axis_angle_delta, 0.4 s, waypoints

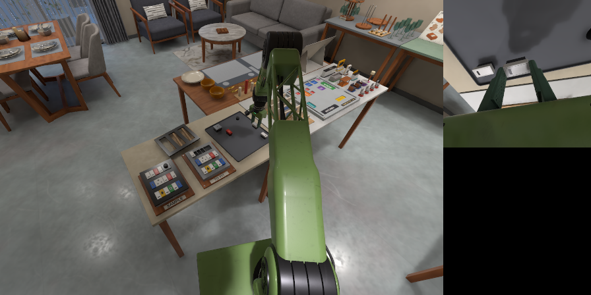R 968 -229 62, 1 0 -100, 89 46 1, 44. Head -11 49. Camera 15 180 987, 65 -12 -75, -18 -98 0

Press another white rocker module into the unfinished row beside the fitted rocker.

position: -3.3 9.1 3.1; rotation: 0.03 0.41 -0.91 1.1; gripper: 3.7
head: -0.1 0.0
